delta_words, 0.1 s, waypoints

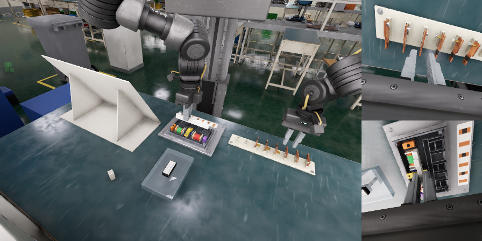R 38 405 533, 0 100 0, 47 0 88, 7. L 409 443 444, 0 100 0, -88 0 47, 20. Base. Camera 502, 2 62 78, 100 -3 0

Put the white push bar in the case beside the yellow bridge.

R right 6 down 14 away 14 tipaway 0 close 7 L right 0 tipaway 0 B500500500
